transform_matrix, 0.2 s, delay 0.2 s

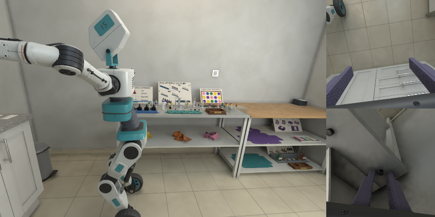R 105 -837 16, -26 -22 -94, 65 -76 0, 27. L 386 600 244, 0 0 -100, 0 100 0, 128. Base. Camera -174 1085 469, -10 -96 -28, -100 9 4
right matrix: 0.714 0.650 -0.261 0.105 0.611 -0.760 -0.219 -0.837 -0.341 -0.003 -0.940 0.016; gripper: 0.027
left matrix: -1.000 0.000 0.000 0.386 0.000 1.000 0.000 0.600 0.000 0.000 -1.000 0.244; gripper: 0.128
base: 0.000 0.000 0.000

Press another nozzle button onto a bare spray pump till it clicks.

right matrix: 0.714 0.650 -0.260 0.105 0.612 -0.760 -0.219 -0.837 -0.340 -0.003 -0.940 0.017; gripper: 0.000
